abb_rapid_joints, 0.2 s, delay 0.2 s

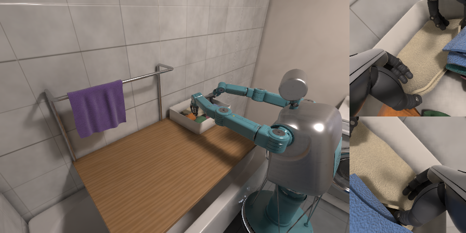R joints 106 6 -78 38 59 -65 35, 784 -109 48, -2 0 -100, 100 -1 -2, 36, tips 15 21 124, 21 72 125, 4 73 125. L joints 108 4 -87 26 97 -54 -2, 780 71 48, -5 -15 -99, -91 40 -1, 36, tips 15 -21 125, 21 -72 125, 4 -73 125. Torso joints 134. Base. Camera -30 1033 762, 64 -58 -51, -68 -74 -1
T_ROB_R: MoveAbsJ [105.5,5.7,-78.3,37.6,59.4,-65.0,35.1], vmax, fine, tool0;
T_ROB_R: g_MoveTo 36.3;
T_ROB_R: Set_thumb [15.1,21.2,124.5];
T_ROB_R: Set_index [21.2,72.4,125.4];
T_ROB_R: Set_middle [3.8,72.6,125.4];
T_ROB_L: MoveAbsJ [107.7,3.9,-86.7,25.9,97.2,-53.9,-2.2], vmax, fine, tool0;
T_ROB_L: g_MoveTo 36.5;
T_ROB_L: Set_thumb [14.9,-21.1,124.5];
T_ROB_L: Set_index [21.2,-72.5,125.2];
T_ROB_L: Set_middle [4.1,-72.6,125.3];
Set_torso [134.2];
Set_base [0.0,0.0,0.0];

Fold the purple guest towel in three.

T_ROB_R: MoveAbsJ [106.5,6.1,-77.8,38.6,59.3,-66.0,35.4], vmax, fine, tool0;
T_ROB_R: g_MoveTo 36.4;
T_ROB_R: Set_thumb [15.2,21.2,124.5];
T_ROB_R: Set_index [21.5,72.8,125.9];
T_ROB_R: Set_middle [3.8,73.4,125.3];
T_ROB_L: MoveAbsJ [108.8,4.8,-86.7,27.8,96.6,-54.4,-0.8], vmax, fine, tool0;
T_ROB_L: g_MoveTo 36.4;
T_ROB_L: Set_thumb [14.8,-21.4,124.5];
T_ROB_L: Set_index [21.2,-72.4,125.2];
T_ROB_L: Set_middle [4.1,-73.0,124.6];
Set_base [-0.1,0.0,0.0];
